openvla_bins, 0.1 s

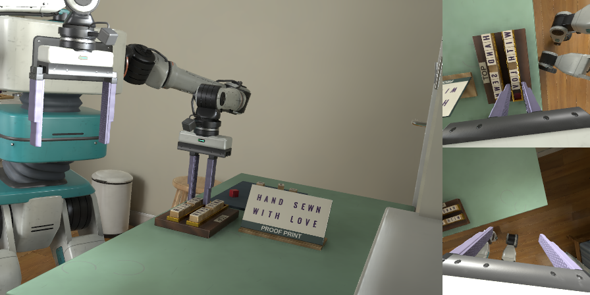R -281 -18 1017, -11 98 18, -73 4 -68, 128. L -56 128 1383, -11 98 17, -92 -17 34, 31. Base. Camera 418, 11 -98 -17

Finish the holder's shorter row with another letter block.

128 128 128 128 128 128 255 129 125 128 128 128 128 71 128 128 128
